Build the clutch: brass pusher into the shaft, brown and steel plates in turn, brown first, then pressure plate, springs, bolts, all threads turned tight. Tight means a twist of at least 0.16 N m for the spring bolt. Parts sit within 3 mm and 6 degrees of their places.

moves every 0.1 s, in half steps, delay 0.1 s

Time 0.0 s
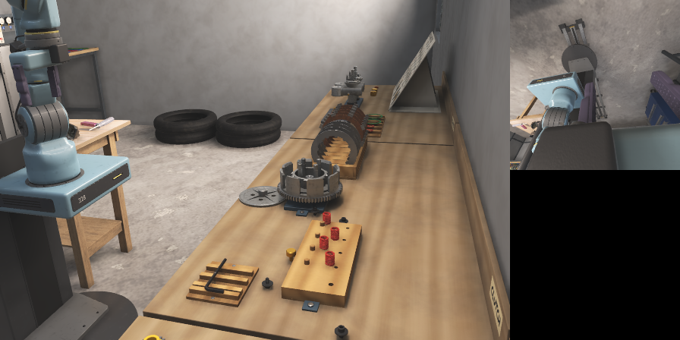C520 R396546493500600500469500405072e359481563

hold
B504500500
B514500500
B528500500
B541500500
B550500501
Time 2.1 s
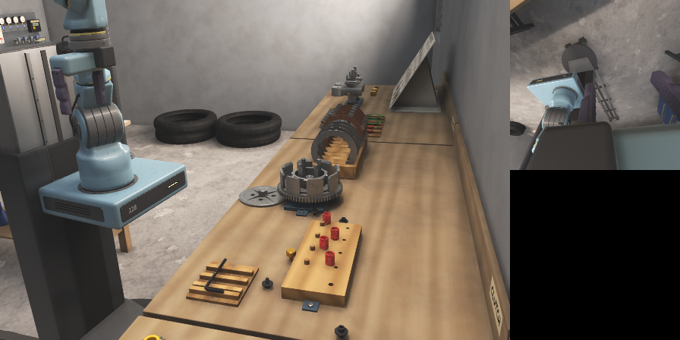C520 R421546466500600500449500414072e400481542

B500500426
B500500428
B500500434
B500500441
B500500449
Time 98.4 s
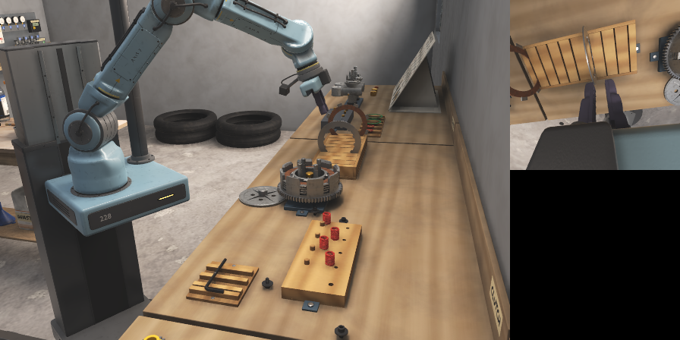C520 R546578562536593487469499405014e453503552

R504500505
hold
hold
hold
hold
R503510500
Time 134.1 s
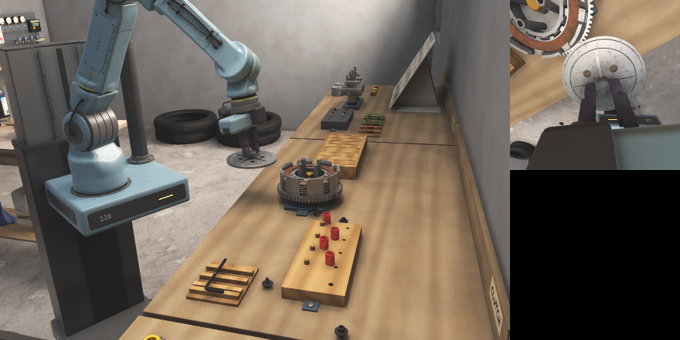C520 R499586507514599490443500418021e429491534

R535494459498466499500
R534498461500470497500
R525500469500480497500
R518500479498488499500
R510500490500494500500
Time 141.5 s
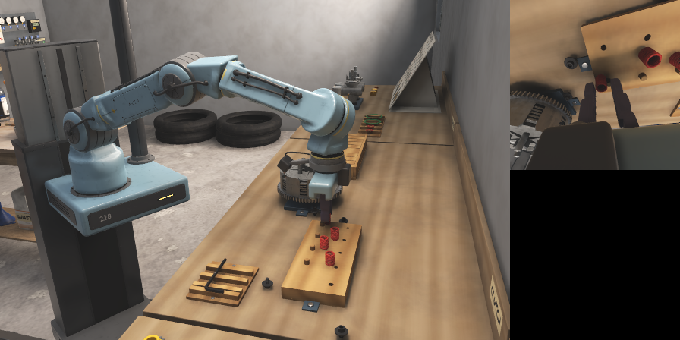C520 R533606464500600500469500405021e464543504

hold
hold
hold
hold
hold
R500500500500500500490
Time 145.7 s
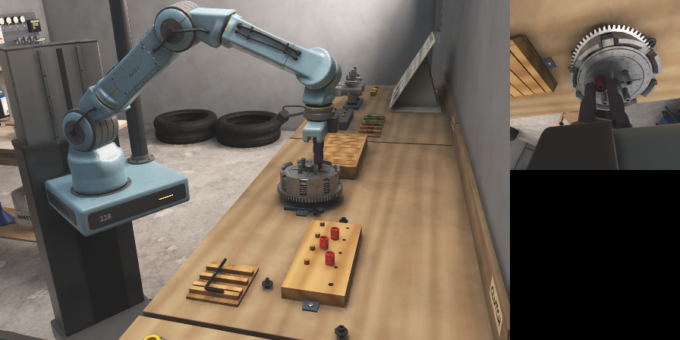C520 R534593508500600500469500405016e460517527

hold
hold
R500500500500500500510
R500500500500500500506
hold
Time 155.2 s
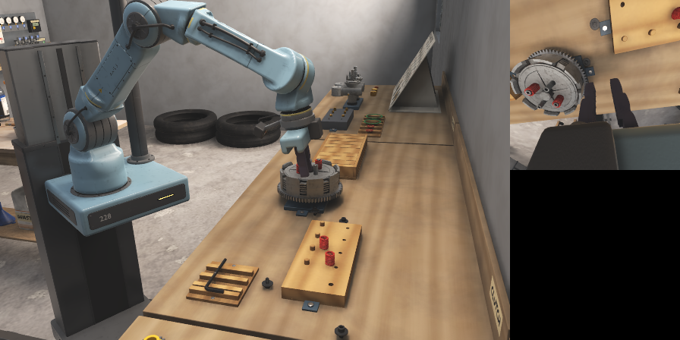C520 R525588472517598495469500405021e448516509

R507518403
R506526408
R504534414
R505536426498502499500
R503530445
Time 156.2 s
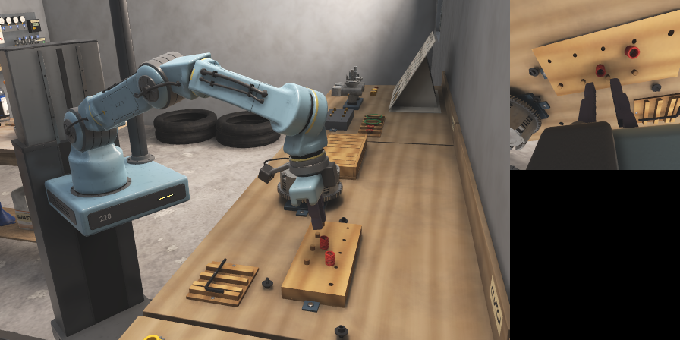C520 R527598441517598494469500405021e454541494

R504516498
R507526498
R510530497
R507526498
R502518497
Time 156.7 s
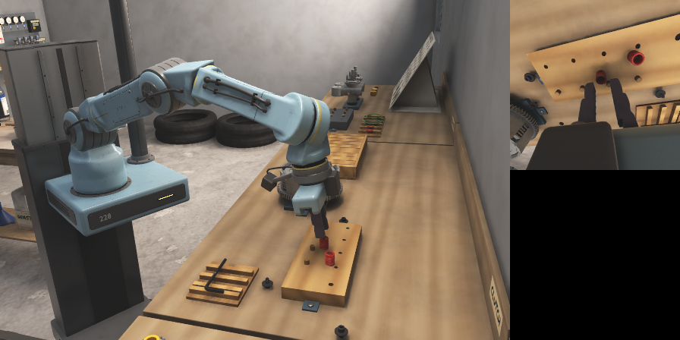C520 R529604440517598494469500405021e456546493

R500506497501500498500
hold
hold
R500500500500500500489
hold
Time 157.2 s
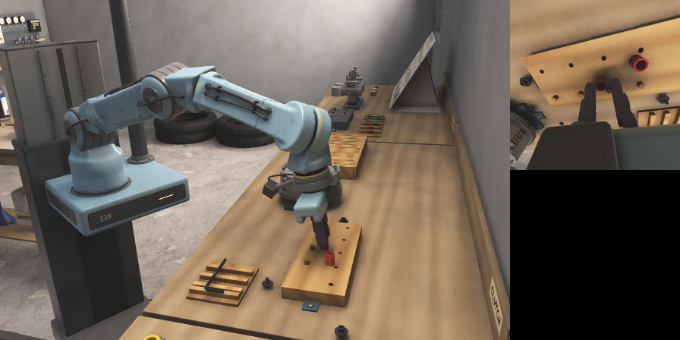C520 R529605440518598494469500405021e456547492

hold
hold
hold
hold
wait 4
R500488500
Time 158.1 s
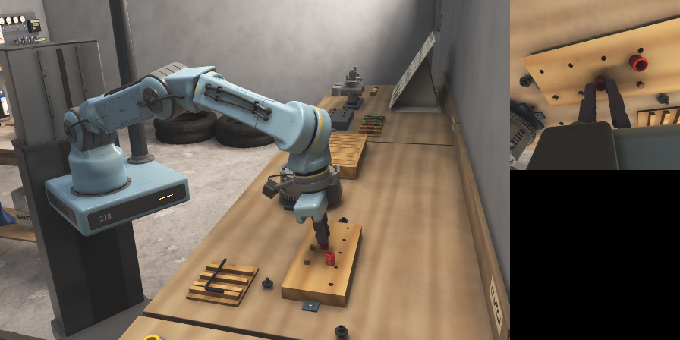C520 R529605440518598494469500405016e456547492

R499474504
R501456526
R502446548
R505442568
R505448578
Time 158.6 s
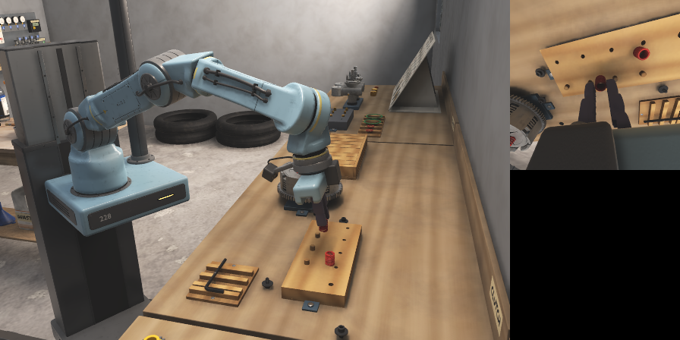C520 R529595447518598494469500405016e454534498

R505454588
R504460592
R503470594
R505476598
R505484598
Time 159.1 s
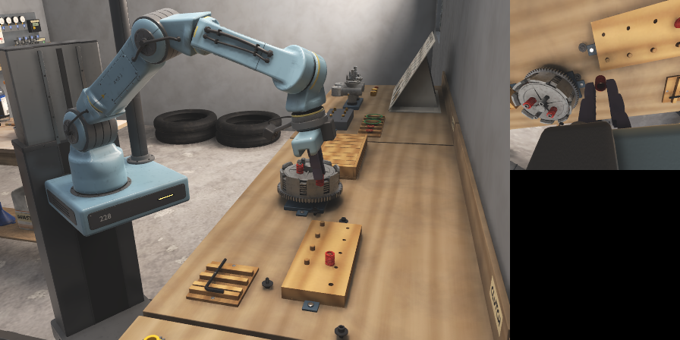C520 R530584472518598494469500405016e450516512

R503492597
R502504591
R503512580
R504514558
R501510538
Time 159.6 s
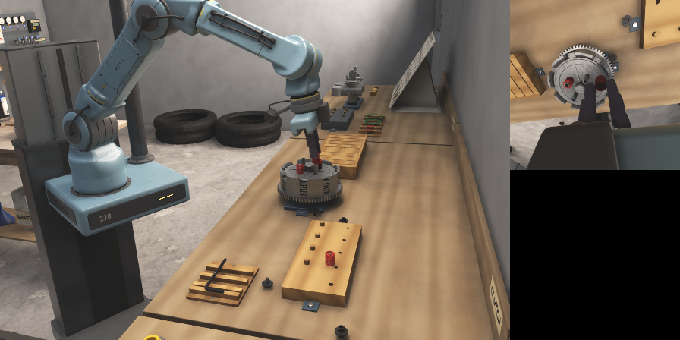C520 R531584496518598494469500405016e450508524

R501504516
R501500506
hold
hold
R500502500
R500506500
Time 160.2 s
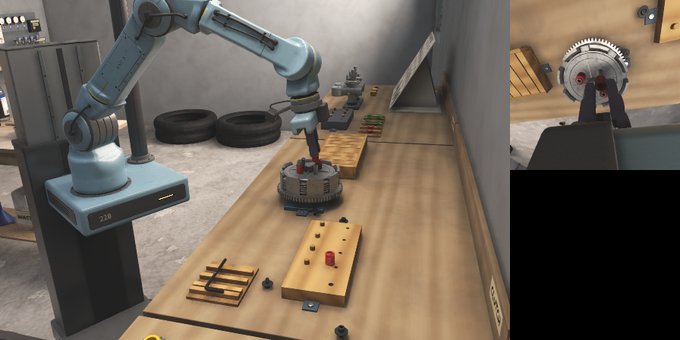C520 R532585500518598494469500405016e450508525

R500508500
R500510500
R500510500
R502512501
R500512500
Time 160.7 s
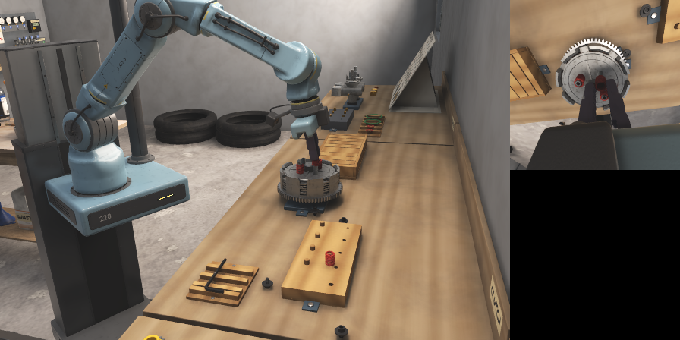C520 R532588500518598494469500405016e450509525

R500512500
R500510500
R500512500
R500510500
R500508500
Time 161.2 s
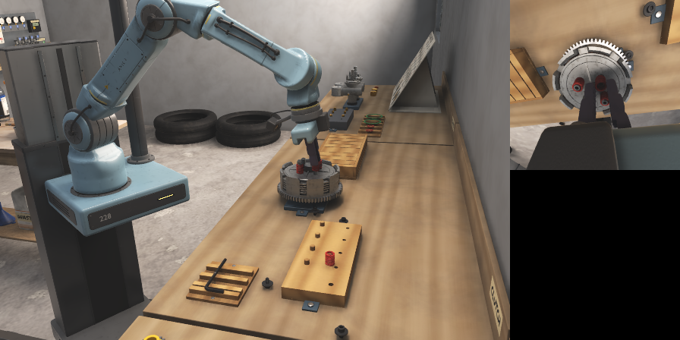C520 R532591500518598494469500405016e451509524

R500508500
R500508500
hold
hold
hold
R500500500500500500510
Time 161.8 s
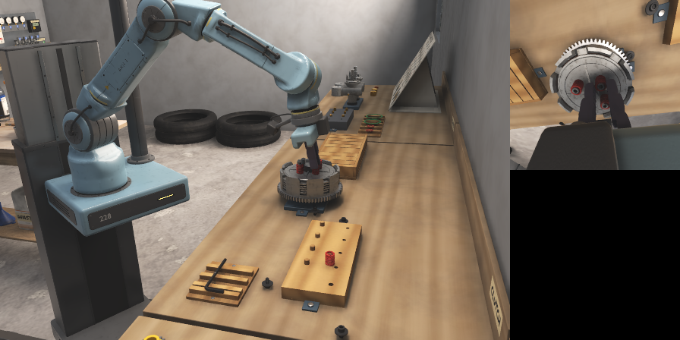C520 R532592500518598494469500405016e452510524

R500500500500500500505
hold
hold
R500492500
R500478503
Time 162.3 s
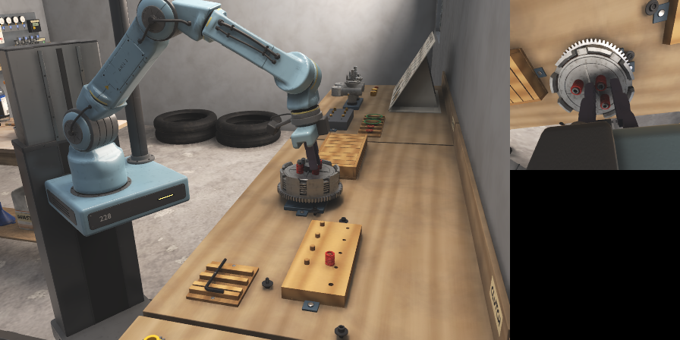C520 R532592500518598494469500405021e452510524

R500470480498500499500
R497478440498504496500
R495490406498508493500
R495496392498508493500
R496498390496508492500
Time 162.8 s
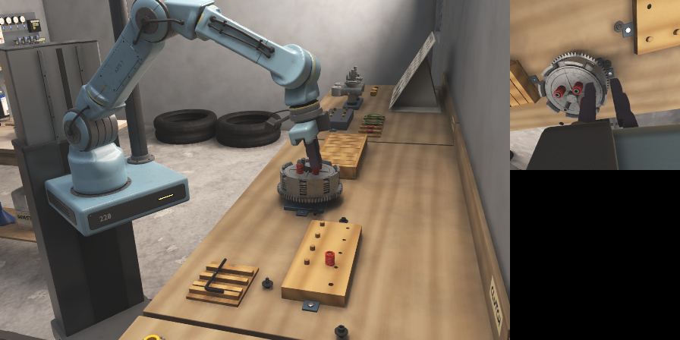C520 R531587482522597491465500407021e449512517

R496500388496508492500
R495502389496508492500
R495506389496508492500
R495514389496508492500
R495522392496508492500
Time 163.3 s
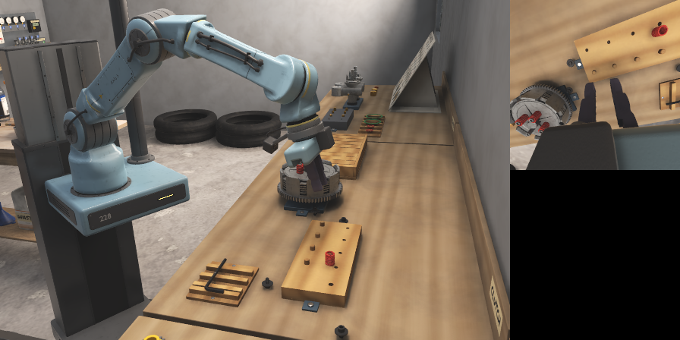C520 R530588452528595486458499409021e449523502

R496532398498508493500
R496538405499506494500
R495538422498504496500
R496528448498502496500
R499514472
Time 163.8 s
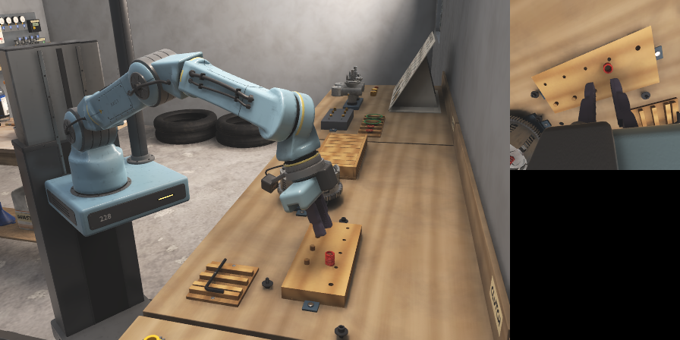C520 R529597429532593484454500411021e451542490

R500506487498502499500
R501500498
hold
hold
R503510500
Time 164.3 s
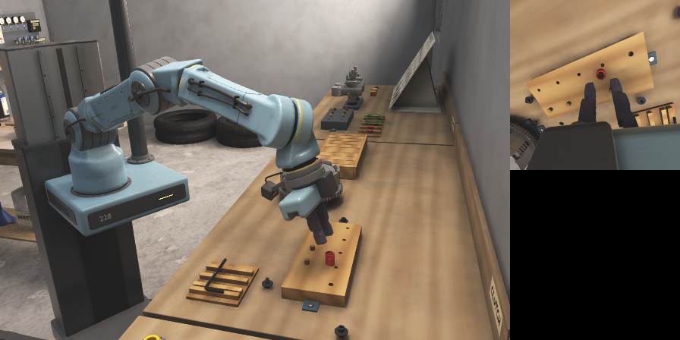C520 R529598427532593483453500412021e451543490

R507518498
R508528496
R508532496
R504526498
R500518497
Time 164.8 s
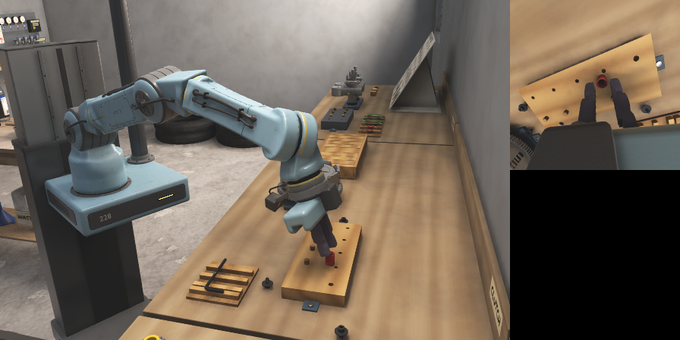C520 R530605427532593483453500412021e453548489

hold
R498502499
R500500500500500500489
hold
hold
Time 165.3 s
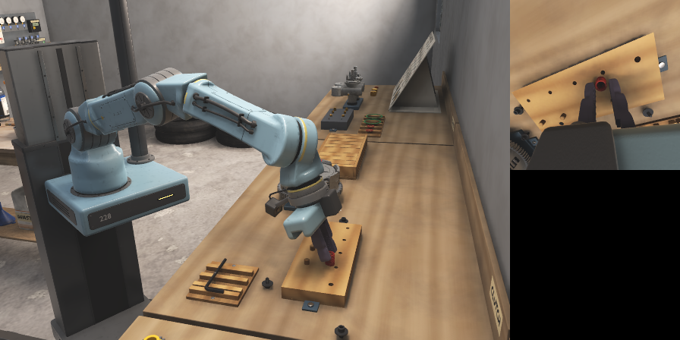C520 R530605426532593483453500412016e453548488

hold
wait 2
R500486500
R500468503
R500442517500498500500
R499424534500496500500
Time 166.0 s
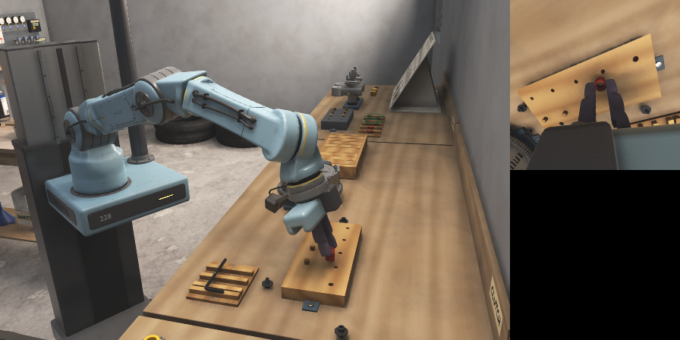C520 R530601427532593483453500412016e453544490

R497420555500494500500
R497426572502494501500
R497446588502494501500
R496464599500494500500e470414547
R496480604500494500500
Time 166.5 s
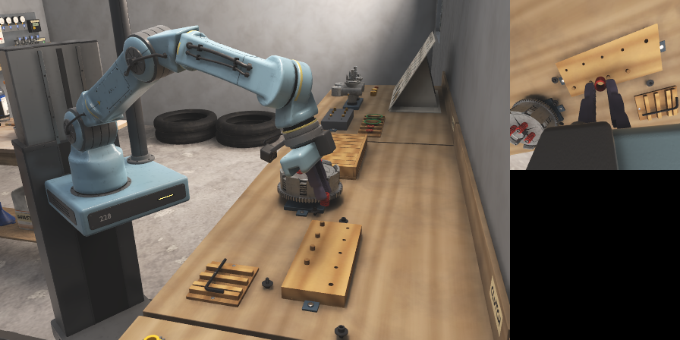C520 R529582446533593485458500409016e446521501

R494488605502494501500
R495494608502492501500
R495494608500492500500
R494498605500494500500
R496502606500494500500
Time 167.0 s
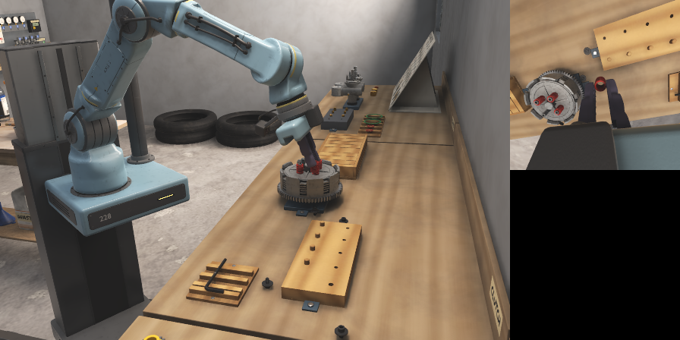C520 R528580475534593487463500407016e441505516

R495504608500494500500
R493508607502494501500
R495518598502496501500
R496524586500496500500
R497522565
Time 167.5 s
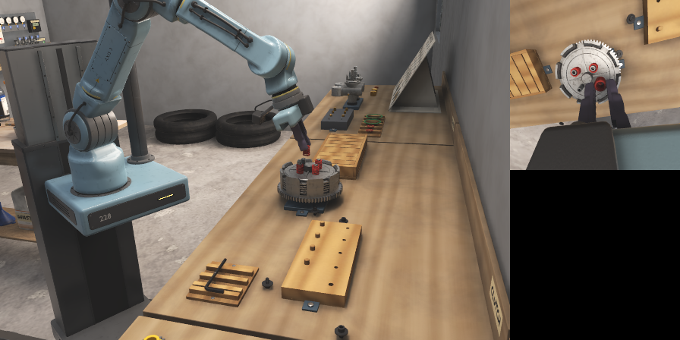C520 R526583503534593488468500405016e439498530

R498514540
R500508517
hold
hold
hold
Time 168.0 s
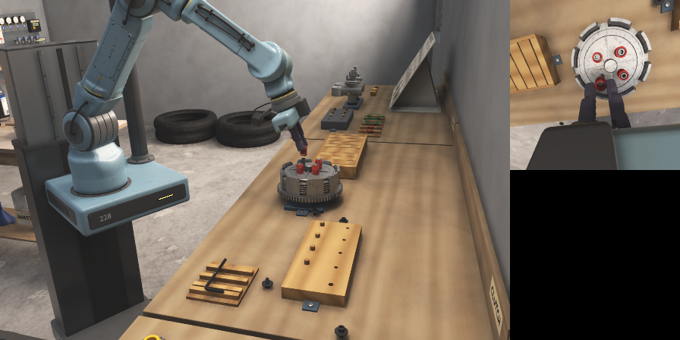C520 R526586511534593489468500405016e440498533

hold
R500502500
R500506500
R500508500
R498510499
R498510499
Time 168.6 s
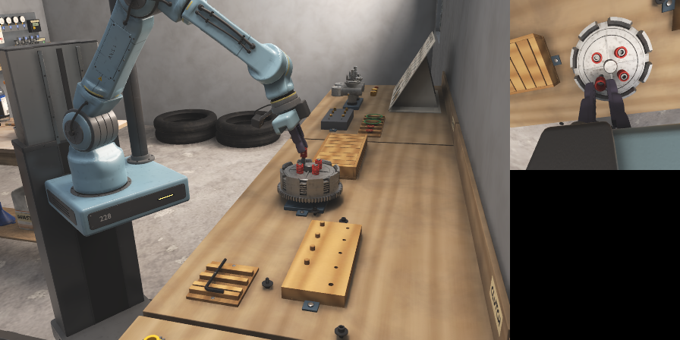C520 R526587511534593489469500405016e441498532

R500510500
R500510500
R500510500
R500510500
R500510500
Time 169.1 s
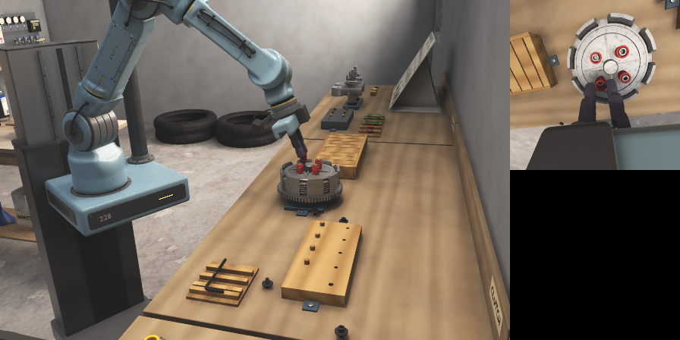C520 R526590511534593489469500405016e442499532

R500510500
R500510500
R500508500
R500506500
R500506500
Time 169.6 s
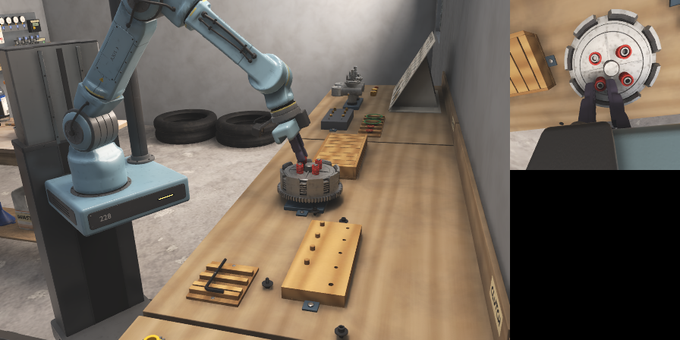C520 R526592511534593489468500405016e443500532

hold
R500502500
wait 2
R500500500500500500510
R500500500500500500506
hold
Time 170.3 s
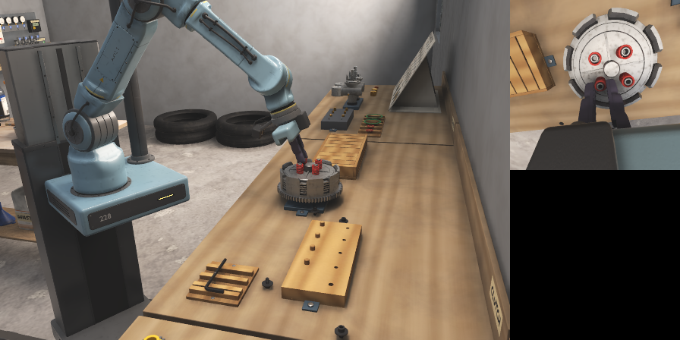C520 R526593511534593489468500405019e443500532

hold
R499492502
R500480503
R501462496496484505500
R501450481493456512500
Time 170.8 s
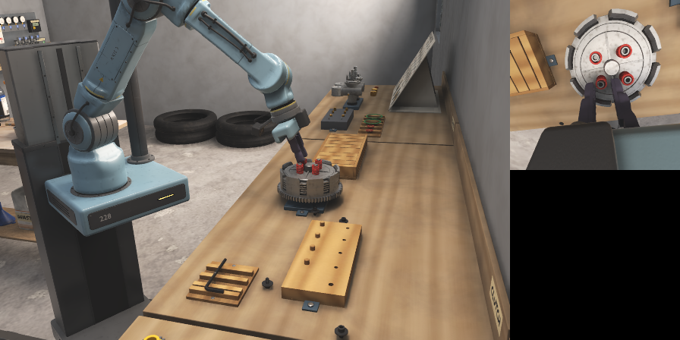C520 R526590511534593489470500405022e441499531

R501448468491436516494e480512436
R504464458490428517500e487526423
R504478448491428516500
R506490445492428514500
R504502444494428511500
